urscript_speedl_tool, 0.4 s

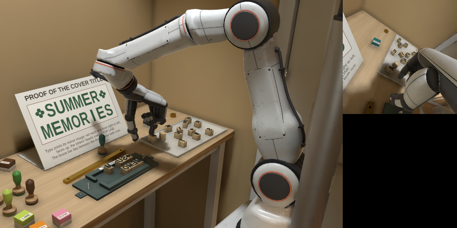R -68 503 1080, 2 100 0, 73 -2 69, 28, tips 21 32 177, 22 101 179, 9 62 105, -14 57 94, -30 55 85. Base. Camera 571, 2 37 93, 100 -5 0

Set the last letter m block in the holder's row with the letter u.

speedl(in_tool([0.081, 0.243, 0.008, 0.01, 0.00, 0.16]), a=5)
rq_move(202)
set_thumb([0.000, 0.000, 0.000])
set_index([0.000, 0.000, 0.000])
set_middle([0.000, 0.000, 0.000])
set_ring([0.000, 0.000, 0.000])
set_little([0.000, 0.000, 0.000])
set_base([0.000, 0.000, 0.000])
